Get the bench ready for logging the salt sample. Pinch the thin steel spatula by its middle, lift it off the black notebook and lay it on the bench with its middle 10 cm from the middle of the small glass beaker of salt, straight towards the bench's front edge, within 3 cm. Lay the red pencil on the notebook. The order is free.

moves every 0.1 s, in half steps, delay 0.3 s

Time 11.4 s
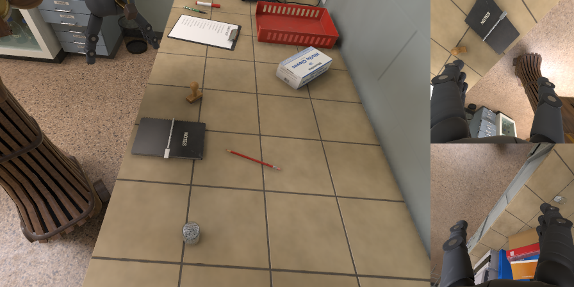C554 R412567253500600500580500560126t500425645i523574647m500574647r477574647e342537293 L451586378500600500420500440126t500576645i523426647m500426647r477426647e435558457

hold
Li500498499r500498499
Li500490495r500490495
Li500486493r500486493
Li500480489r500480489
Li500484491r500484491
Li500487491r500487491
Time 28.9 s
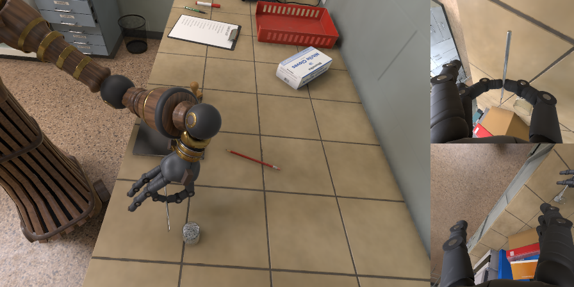C554 R412567253500600500580500560126t500425645i523574647m500574647r477574647e342538293 L477645306465583458588545515000t500511628i523422645m500494630r477422645e436628382

L480546478511494484500
L490544490506498491500
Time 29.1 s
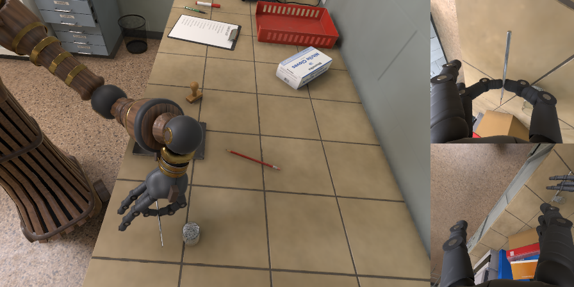C554 R412567253500600500580500560126t500425645i523574647m500574647r477574647e342538293 L473647298475590463591535523000t500511628i523422645m500494630r477422645e431630374

L496532497
L500520502
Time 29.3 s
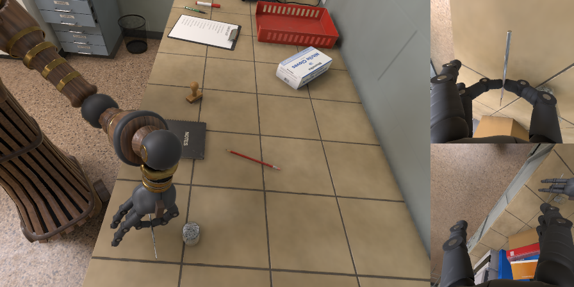C554 R411567253500600500580500560126t500425645i523574647m500574647r477574647e342538293 L470651294484594469592525529000t500511628i523422645m500494630r477422645e426633368

L500514502
L500506500
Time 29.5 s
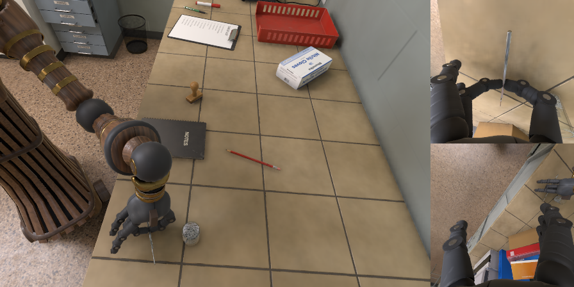C554 R412567253500600500580500560126t500425645i523574647m500574647r477574647e342538293 L469656292488595471593521530000t500511628i523422645m500494630r477422645e423636367

hold
hold
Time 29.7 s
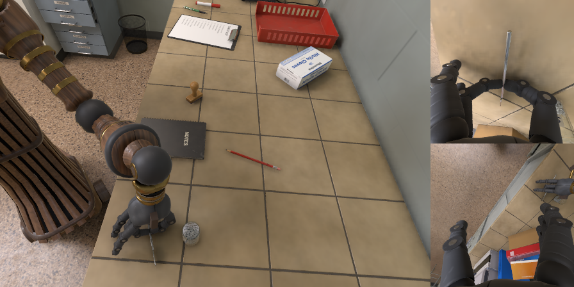C554 R412567253500600500580500560126t500425645i523574647m500574647r477574647e342538293 L469659292488595471593521530000t500511628i523422645m500494630r477422645e422637368

Lt500497499m500506497r500501501
L498500500t500499500m500503499r500501500
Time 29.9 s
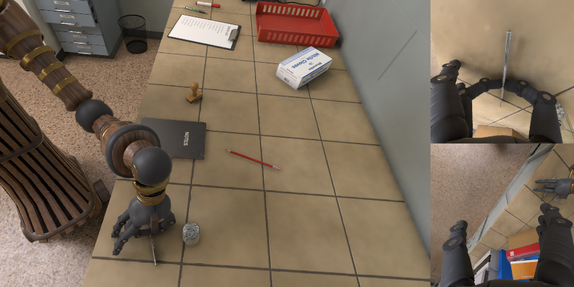C554 R411567253500600500580500560126t500425645i523574647m500574647r477574647e342538293 L469659292488595471593521530000t500511628i523422645m500494630r477422645e422637368

L498498500t500501500m500499500r500500499
L500496500t500502500m500498500r500500499
L500492500t500503500m500497500r500499500
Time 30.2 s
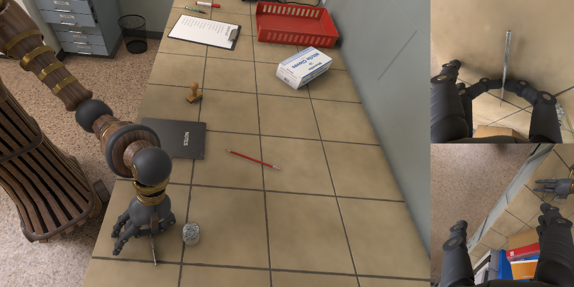C554 R412567253500600500580500560126t500425645i523574647m500574647r477574647e342538293 L469659292488595471593521530000t500511628i523422645m500494630r477422645e422637368

L502484502t500504500m500496500
L505474505500498500500t500509501i500490495m500489500r500490495
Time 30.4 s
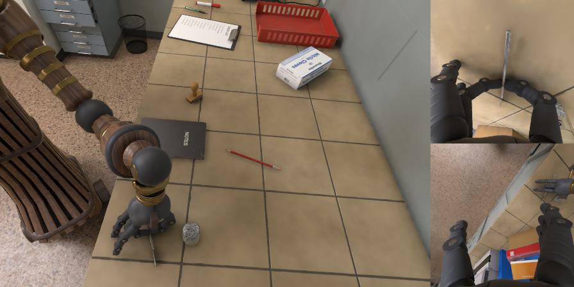C554 R412567253500600500580500560126t500425645i523574647m500574647r477574647e342538293 L468659292488595471593521530001t500512628i523422645m500493630r477423645e422637368

L512468513502494502500t500507500i500484491r500484491
L530468533503488505500t500505500i500484490r500483490
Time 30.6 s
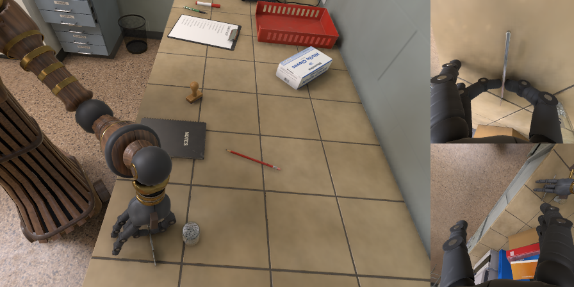C554 R412567253500600500580500560126t500425645i523574647m500574647r477574647e342538293 L469658292488595471593521530004t500513628i523422645m500491630r477422644e422636367

L550472553503482507500t500502500i500487491r500486491
L566482567505476507500i500489492r500491493
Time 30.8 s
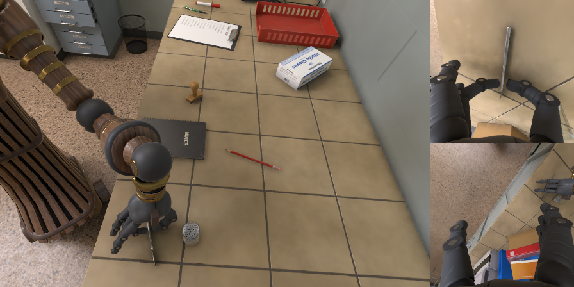C554 R412567253500600500580500560126t500425645i523574647m500574647r477574647e342538293 L469655293488595471593521531013t500517629i523418643m500486630r477418643e423636367

L575490573507472507500i500492494r500493495
L579494573507472506500i500495496
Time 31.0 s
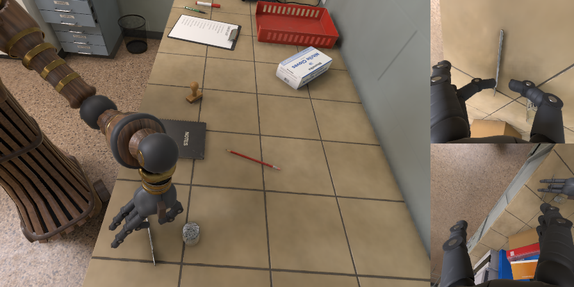C554 R411567253500600500580500560126t500425645i523574647m500574647r477574647e342538293 L474652297488595472590522537021t500520628i523408637m500482630r477406636e426634369

L579496572506472501500
L580498570506470499500r500499499
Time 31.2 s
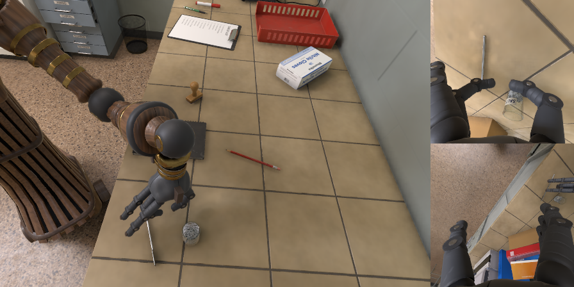C554 R412567253500600500580500560126t500425645i523574647m500574647r477574647e342538293 L481650305488595472585524546022t500520628i523401632m500481630r477401632e431631374

L582500568509470498500i500499499
L584500566509472496500
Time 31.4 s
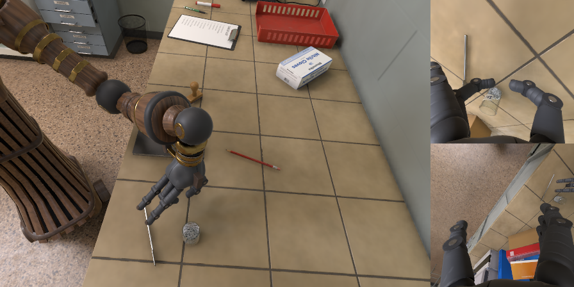C554 R412567253500600500580500560126t500425645i523574647m500574647r477574647e342538293 L493650315490596474578524558022t500521629i523398630m500481630r477398630e437626382

L585502563507472493500
L586504561506472491500i500498498
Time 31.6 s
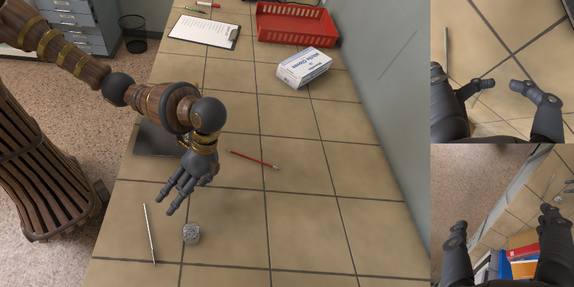C554 R412567253500600500580500560126t500425645i523574647m500574647r477574647e342538293 L499650321492597475572523565022t500521629i523399630m500481630r477398630e439624384

L588504559506474489500
L588504557507474487500
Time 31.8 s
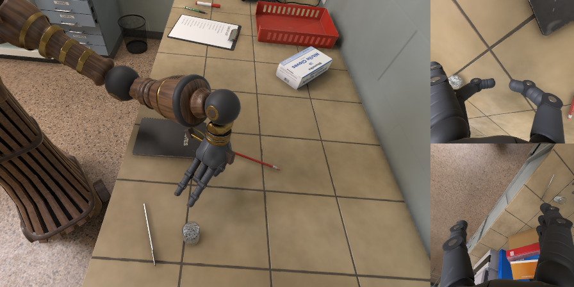C554 R412567253500600500580500560126t500425645i523574647m500574647r477574647e342538293 L509650329496597478565520573022t500521629i523399631m500481630r477398629e442620386

L587508555507472487500
L575512544505476487500
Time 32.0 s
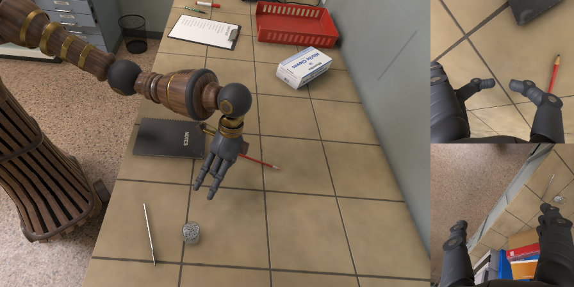C554 R412567253500600500580500560126t500425645i523574647m500574647r477574647e342538293 L519651335501598480557516580022t500521629i523399631m500481630r477398629e445616387

L559514533503482486500
L535518519502490490500
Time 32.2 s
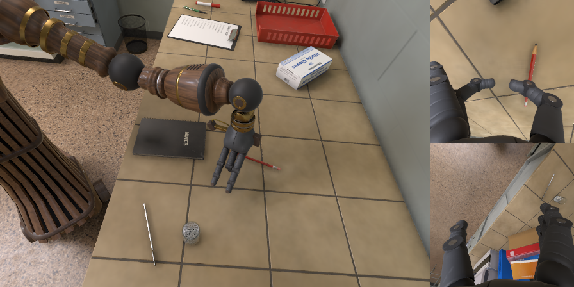C554 R412567253500600500580500560126t500425645i523574647m500574647r477574647e342538293 L531652344509598483547511588022t500521629i523399631m500481630r477398629e448608386

L517520508501496496500
L506514501500498498500
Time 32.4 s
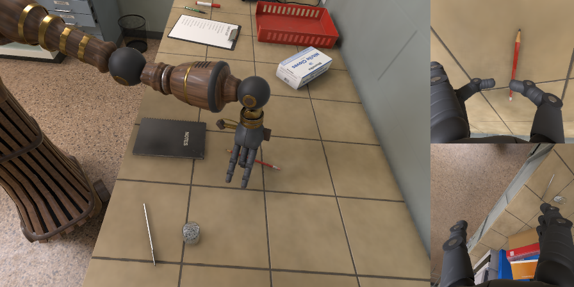C554 R412567253500600500580500560126t500425645i523574647m500574647r477574647e342538293 L537653347513598485542508590022t500521629i523399631m500481630r477398629e449606386

hold
hold
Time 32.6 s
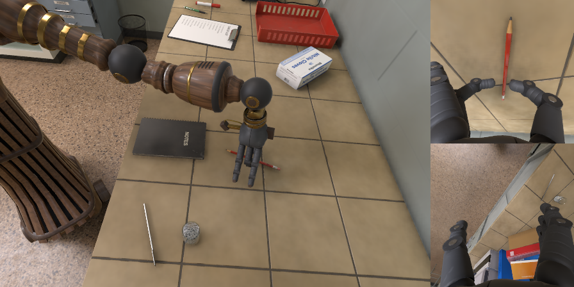C554 R412567253500600500580500560126t500425645i523574647m500574647r477574647e342538293 L540655349516598486540507592022t500521629i523399631m500481630r477398629e449603385

hold
hold
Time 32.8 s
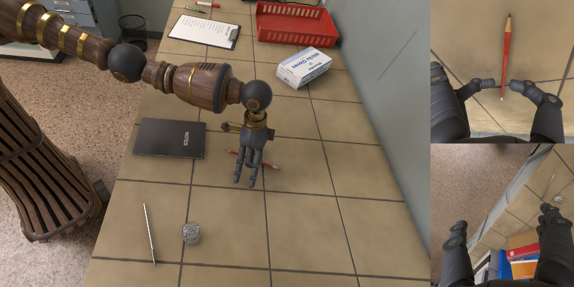C554 R412567253500600500580500560126t500425645i523574647m500574647r477574647e342538293 L540657349516598486539507592022t500521629i523399631m500481630r477398629e450602384

hold
L500502500
L500506500
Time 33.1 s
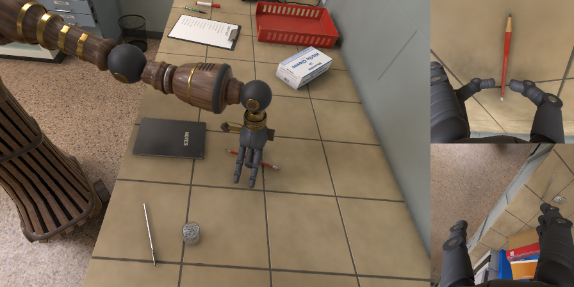C554 R412567253500600500580500560126t500425645i523574647m500574647r477574647e342538293 L540656349517598486539507592022t500521629i523399631m500481630r477398629e449603384

L500508500
L500508500
L500508500
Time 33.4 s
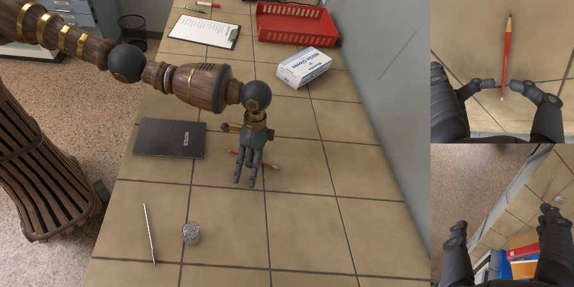C554 R412567253500600500580500560126t500425645i523574647m500574647r477574647e342538293 L540657349517598486539507592022t500521629i523399631m500481630r477398629e449603384

L500508500
L500508500
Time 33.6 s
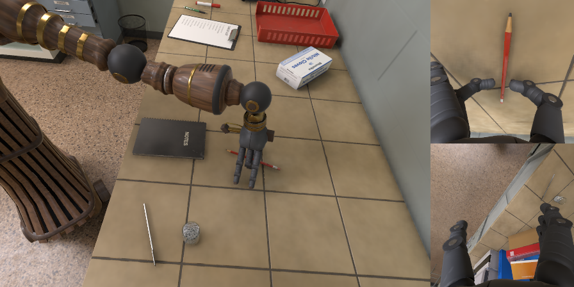C554 R412567253500600500580500560126t500425645i523574647m500574647r477574647e342538293 L541658349517598486539507592022t500521629i523399631m500481630r477398629e449602384

L498508500
L498512500
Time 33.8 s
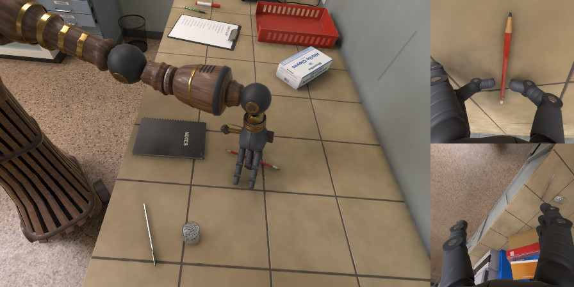C554 R412567253500600500580500560126t500425645i523574647m500574647r477574647e342538293 L541659349517598486539507592022t500521629i523399631m500481630r477398629e449602384

L500500500500500500500
Lt500501502
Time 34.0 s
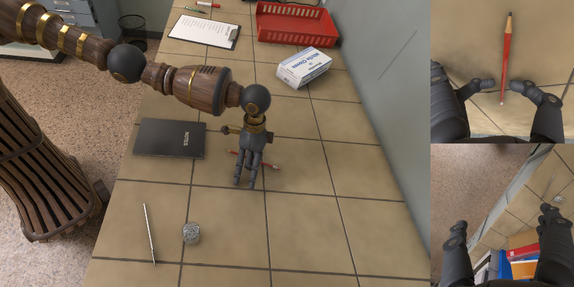C554 R412567253500600500580500560126t500425645i523574647m500574647r477574647e342538293 L541659349517598486539507592022t500520628i523399631m500481630r477398629e449602384

hold
hold
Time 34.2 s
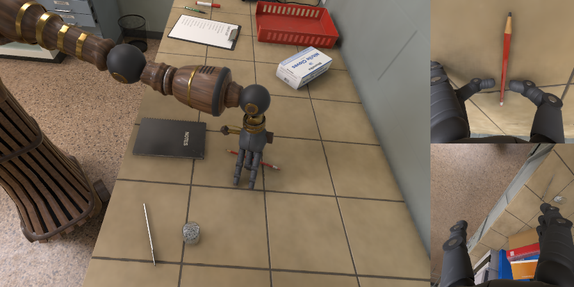C554 R411566253500600500580500560126t500425645i523574647m500574647r477574647e342538293 L541660349517598486539506592021t500520628i523399631m500481630r477398629e449602384

hold
hold
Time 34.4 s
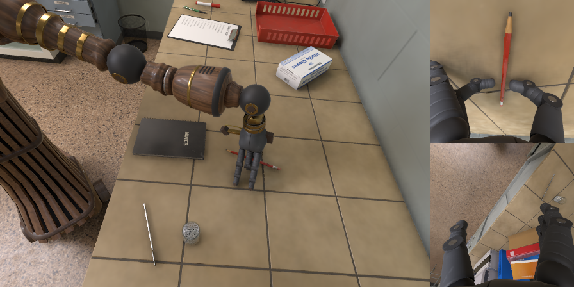C554 R412567253500600500580500560126t500425645i523574647m500574647r477574647e342538293 L541660349517598486539506592021t500520628i523399631m500481630r477398629e449603384

Lt500499501i500498498m500501500
Lt500496500m500505500
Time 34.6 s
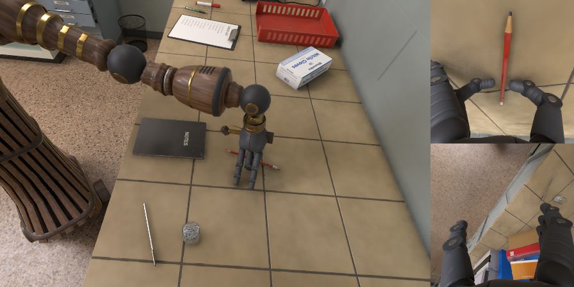C554 R412567253500600500580500560126t500425645i523574647m500574647r477574647e342538293 L541659349517598486539506592021t500520628i523399631m500481630r477398629e449603384

L498502500
Lt500496500m500505500
Lt500497500m500505500
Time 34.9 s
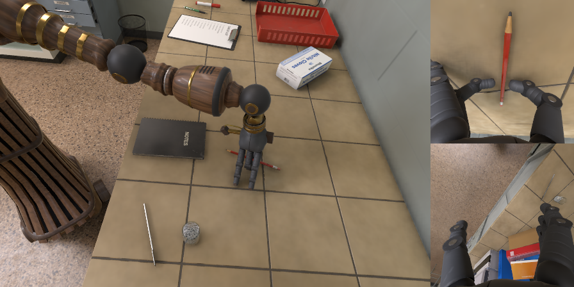C554 R412567253500600500580500560126t500425645i523574647m500574647r477574647e342538293 L541659349517598486539506592021t500520629i523399631m500481630r477398629e449602384

Lm500505500
L500500500t500497500m500505500
